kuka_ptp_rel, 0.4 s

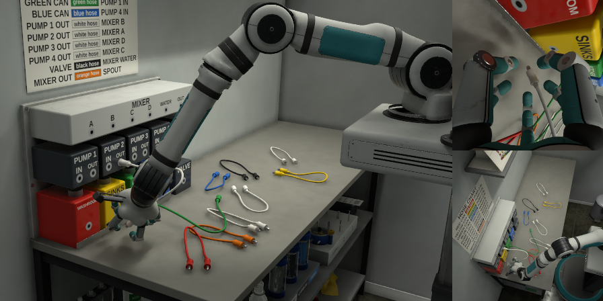R joints -35 71 79 100 -42 28, 691 233 67, 59 -40 -70, -34 -91 23, 55, tips 0 -36 147, 34 -11 146, 21 29 146, -21 29 146, -34 -11 146. Torso joints 878. Base. Camera -115 1213 641, 46 -84 -29, -87 -49 3

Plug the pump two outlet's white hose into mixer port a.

PTP_REL {A1 1.93, A2 0.55, A3 0.21, A4 -1.19, A5 0.94, A6 0.09}
GRIP(44.6)
SET_thumb({thumb_x 0.0, thumb_y 5.1, thumb_z 0.0})
SET_index({index_x -6.4, index_y 1.3, index_z 0.1})
SET_middle({middle_x -3.0, middle_y -4.1, middle_z 0.0})
SET_ring({ring_x 4.0, ring_y -5.2, ring_z 0.1})
SET_little({little_x 5.4, little_y 1.3, little_z 0.1})
